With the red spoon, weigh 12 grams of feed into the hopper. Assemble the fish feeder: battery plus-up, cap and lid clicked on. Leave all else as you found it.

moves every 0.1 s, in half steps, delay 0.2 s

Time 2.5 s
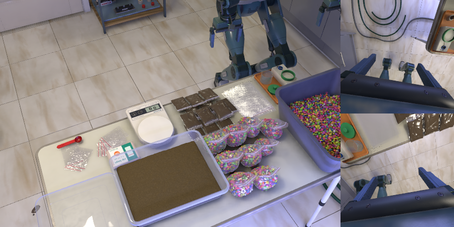C549 R555759577501600501405501470110e514693639 L675753605499600500405499470110e726710659

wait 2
B501498500
B501496500
B502493501
B503491501
B504490501
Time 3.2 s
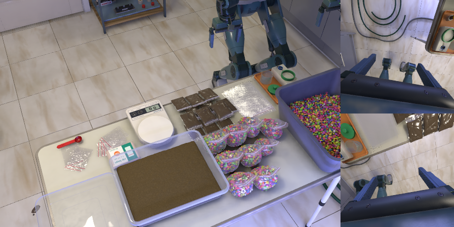C549 R554759576501600501405501470110e513693639 L674753604499600500405499470110e726710658

B504488501
B504486501
B505484501
B506482501
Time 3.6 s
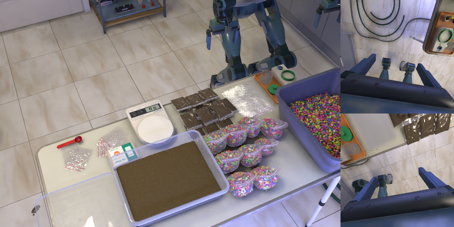C549 R551759573501600500405501470110e510693636 L670753602499600500405499469110e722710656

B507480502
B507478502
B508476502
B508475502
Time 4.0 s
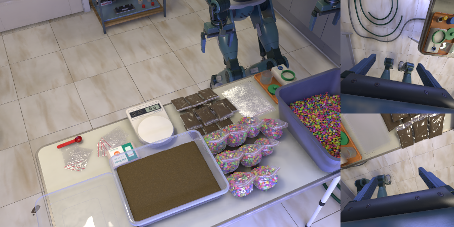C549 R544759568501600501405501469110e504693630 L664753597499600500405499469110e716710652

B509474502
B509472502
B510470502
B510469502
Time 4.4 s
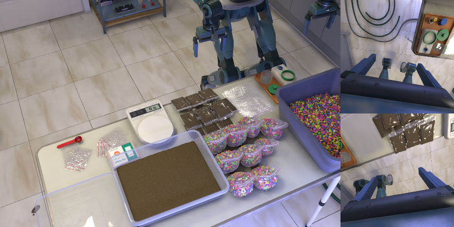C549 R536759561501600500405501469110e495693623 L655753590499600500405499468110e707710646

B511468503
B511466503
B511465503
B512464502
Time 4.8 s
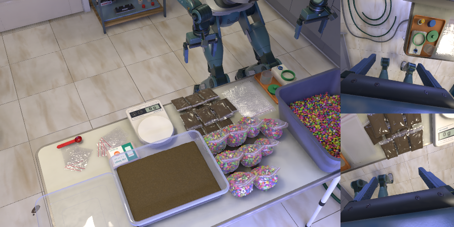C549 R525759552501600500405501468110e484693614 L644753582499600500405499468110e696710638

B512463503
B513462503
B513462503
B513461503
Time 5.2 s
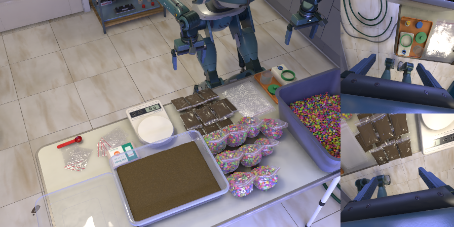C549 R513759541501600501405501467110e472693603 L632753573499600500406499467110e683710629

B513460503
B513460503
B513460503
B513460503
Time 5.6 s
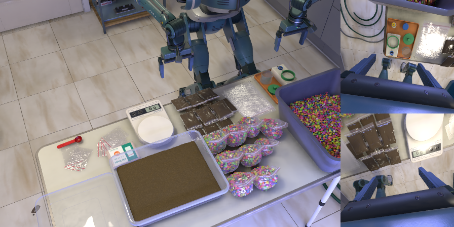C549 R500759530501600501406501467110e458693592 L618753562499600500406499466110e670710619

B514459503
B514459503
B513459504
B513459504
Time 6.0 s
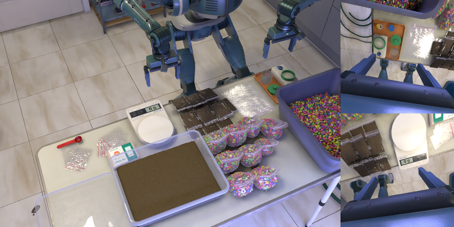C549 R487759518501600501406501466110e444693579 L605753551499600500406499465110e655710609

B513459503
B514460503
B513461503
B513461503
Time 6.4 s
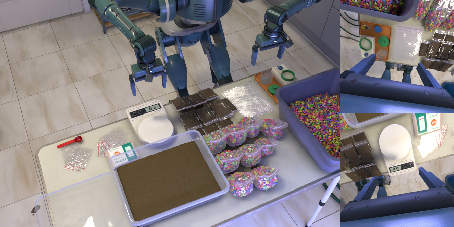C549 R474759506501600501406501465110e431693567 L591753540499600500407499464110e641710599

B513461503
B513462503
B512463503
B511464503
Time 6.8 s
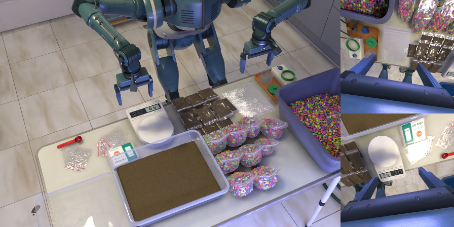C549 R461759494501600501407501464110e417693554 L578753530499600500407499463110e628710588

B511466503
B511467502
B511468502
B511468502
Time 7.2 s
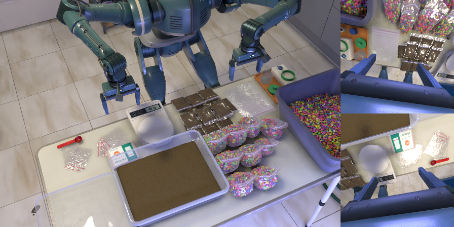C549 R450759483501600501407501463110e406693543 L567753520499600500407499463110e616710579

B510470503
B509472503
B508474502
B508475502
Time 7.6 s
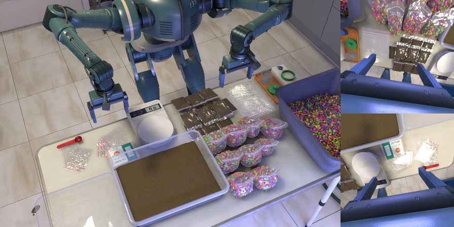C549 R441759474501600501407501463110e395693533 L558753512499600500407499462110e605710570

B508476502
B508478502
B507480501
B506482501
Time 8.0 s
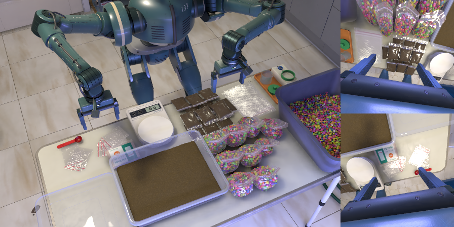C549 R432759466501600501408501462110e387693525 L549753504499600500408499461110e596710563

B505484501
B504486501
B504488501
B503490501
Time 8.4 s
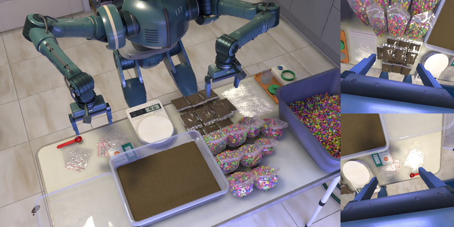C549 R427759460501600501408501462110e381693519 L543753499499600500408499461110e590710558

B503492501
B502493501
B502495500
hold
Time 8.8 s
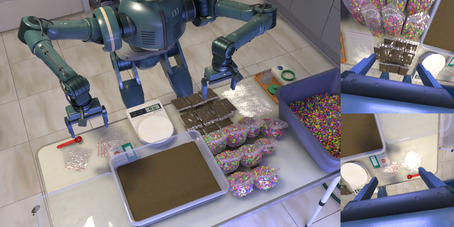C549 R424759457501600501408501461110e377693516 L540753497499600500408499461110e587710556

hold
hold
hold
R500500500500500500460 L502500501500500500460
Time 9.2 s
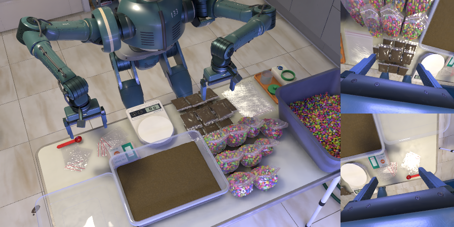C549 R423759457501600501408501461110e376693515 L540753496499600500408499461110e586710555

R498504503503504500460 L510504510500498500460
R492508507507510498460 L521510521500494500461
R487516510511516496460 L538520539500490500500
R481522515516524492460 L552528557500484500500
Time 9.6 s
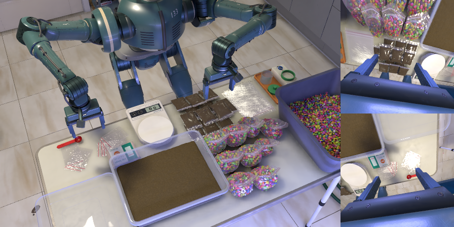C549 R423759457501600501407501462095e376693515 L540753497499600499408499460097e587710555

R477530520522532491460 L563532569500482500500
R473534522524536491462 L570534573500482500500
R471536525526538489500 L571536575502480501500
R469534524527538488500 L570534576503480500500
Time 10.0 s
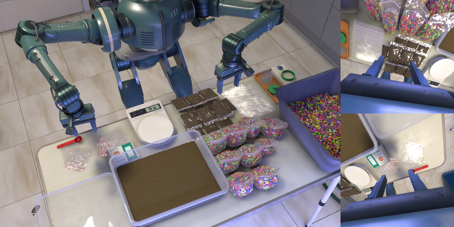C549 R418765461508599515402510483054e374696515 L553759510500600499414499449067e597714567

R470534523526538489500 L570534576501480498500e533516595
R473534522526538489500 L571536575501480498500
R473534522526538489500 L571534575502480501500
R471534521526538489500 L571534575502480501500
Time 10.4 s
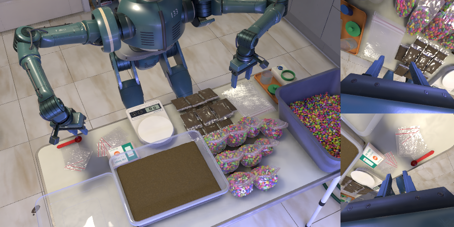C549 R412772466522593529403519515030e369703516 L568767526500600499422499437067e606719588

R471534521526540489500 L572536577500480500500
R473534522526540489500 L570536576501480498500
R473534519526538489500 L571536575501480498500
R474532518526538489500 L571534572501482498500
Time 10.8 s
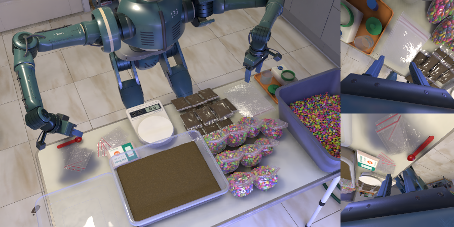C549 R406780471540584538414520546030e364712519 L584775543499600499433499426067e609725611

R473532519527538488500 L567532571500482500500
R471532518527538488500 L560528563502484501500
R472534517527538491500 L545522547501488498500
R473532515526538489500 L528514529501492498500
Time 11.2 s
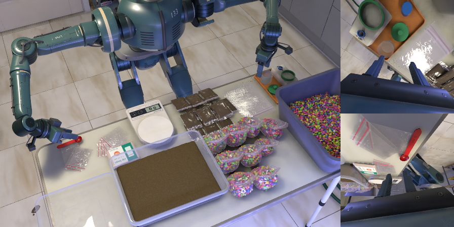C549 R400786475558572539432515572030e360721523 L598782558499600499444499417067e605728632

R476528515522534491500 L513506515
R480524513518526493500e488546526
R487516507514518495500e497516510
R492510504510512497500e499508502
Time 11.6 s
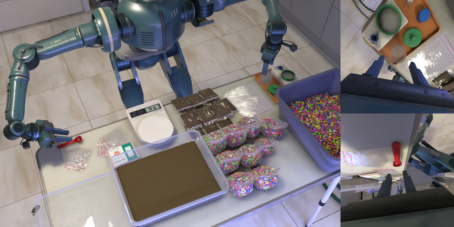C549 R394793478572560533455505589030e356733529 L604785564500600500448500415067e602729639

R496504502e499506502
hold
R500500500
hold
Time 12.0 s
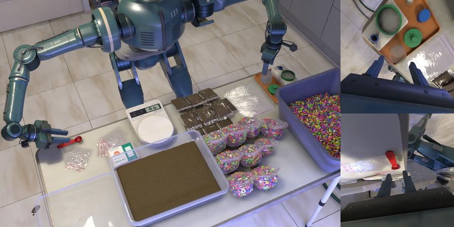C549 R393795479576557532462500592030e355736531 L604785564500600500448500415067e602729639

R500502500 L500502500
R497508498500502500500e502500497 L500514500
R494516495e505500494 L501526498
R492522494500502500500e505516494 L501540498
R495524496500502500500e503526502 L500548500
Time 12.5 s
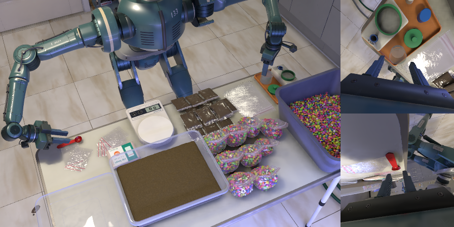C549 R392796478576557531462500593030e356736531 L604787564500600500448500415067e602729639

R498522499 L500540500
R500518500 L500528500
R500510500 L501514498
hold
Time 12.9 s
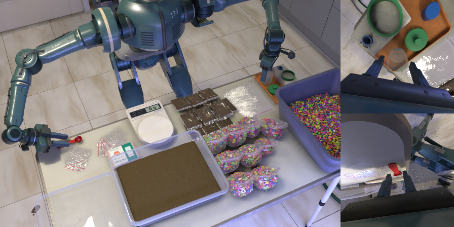C549 R392801478576557530463500593030e356740530 L604795564500600500448500415067e603730638

hold
R500500500500500500470 L499500502500500500480
hold
hold
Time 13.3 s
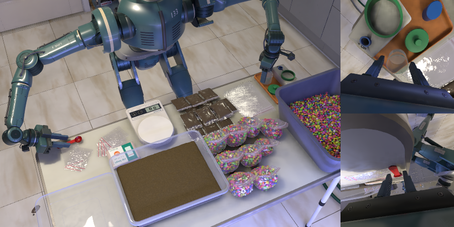C549 R392802478576557530463500593030e357742530 L604797563500600500448500415067e603730638

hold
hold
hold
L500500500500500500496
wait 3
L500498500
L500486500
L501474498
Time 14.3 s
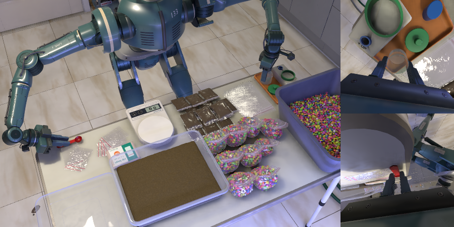C549 R392802478576557530463500593015e357742530 L604797564500600500448500415051e603730638

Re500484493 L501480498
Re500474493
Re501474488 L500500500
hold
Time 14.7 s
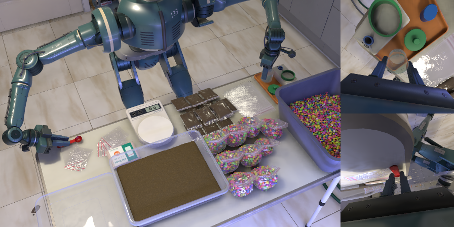C549 R392802478576557531463500593015e357741530 L604793563500600500448500415051e603729638

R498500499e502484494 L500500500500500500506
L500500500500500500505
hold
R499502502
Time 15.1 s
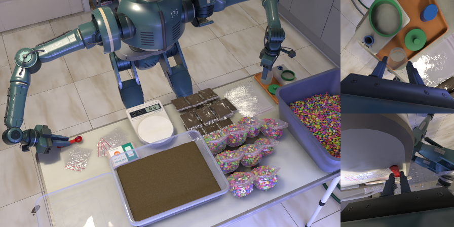C549 R392802478576557531463500593015e357737528 L604793563500600500448500415051e603729638

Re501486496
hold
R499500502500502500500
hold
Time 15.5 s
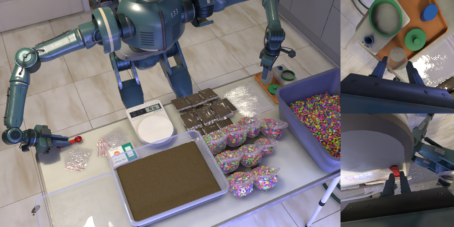C549 R392802478576557531463500593015e357736527 L604793563500600500448500415051e603729638

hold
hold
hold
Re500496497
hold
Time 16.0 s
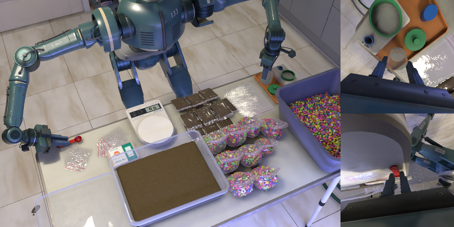C549 R392802478576557530463500593015e357734527 L604793563500600500448500415051e603729638

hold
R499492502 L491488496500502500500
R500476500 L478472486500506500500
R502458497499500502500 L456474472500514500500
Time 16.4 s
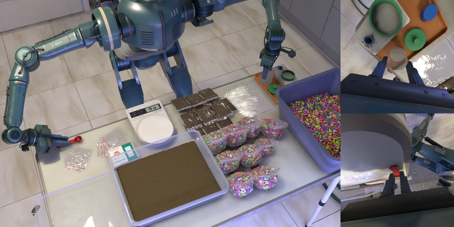C549 R392802478576557530463500593015e357734527 L604793563500600500448500415051e603729638

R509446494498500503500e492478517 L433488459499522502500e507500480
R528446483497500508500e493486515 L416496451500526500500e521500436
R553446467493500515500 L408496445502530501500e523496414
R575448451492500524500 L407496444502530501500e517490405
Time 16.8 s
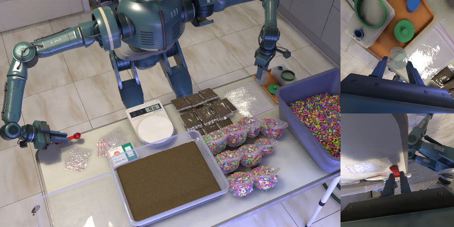C549 R392795477575558530463500593015e356730529 L595789558500600499440499420051e605729633

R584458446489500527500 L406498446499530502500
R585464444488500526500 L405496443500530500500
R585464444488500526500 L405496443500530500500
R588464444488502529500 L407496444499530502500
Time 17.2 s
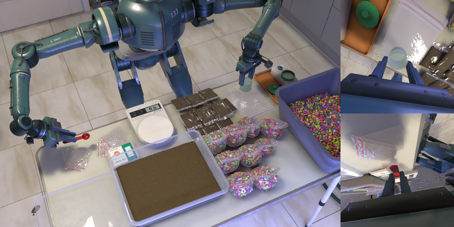C549 R406785469565571527463499593015e357730527 L575788546500600500424500435051e609727613

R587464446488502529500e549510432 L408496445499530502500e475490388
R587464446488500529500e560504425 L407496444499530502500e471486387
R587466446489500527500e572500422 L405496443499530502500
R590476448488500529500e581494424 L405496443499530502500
